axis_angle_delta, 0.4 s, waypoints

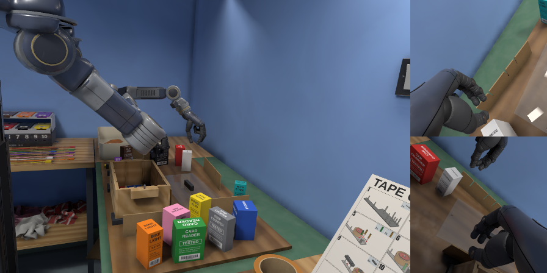R 417 153 136, 7 0 -100, 100 0 7, 11, tips 15 33 125, 24 60 126, 6 60 125, -10 40 66, -22 39 59. L 610 240 166, 0 0 -100, -88 48 0, 15, tips 15 -32 124, 24 -62 126, 7 -62 125, -10 -40 66, -21 -39 60. Base. Camera 172 -905 462, 38 90 -22, 92 -38 8

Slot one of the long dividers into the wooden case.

right position: 0.0 -0.1 -6.5; gripper: 1.1; thumb: 0.0 0.0 0.0; index: 0.0 0.0 0.0; middle: 0.0 0.0 0.1; ring: 0.0 0.0 0.0; little: 0.0 0.0 0.0
left position: 0.0 0.0 0.0; gripper: 1.6; thumb: 0.0 0.0 0.0; index: 0.0 0.0 0.0; middle: 0.0 0.0 0.0; ring: 0.0 0.0 0.0; little: 0.0 0.0 0.0
base: 0.0 0.0 0.0
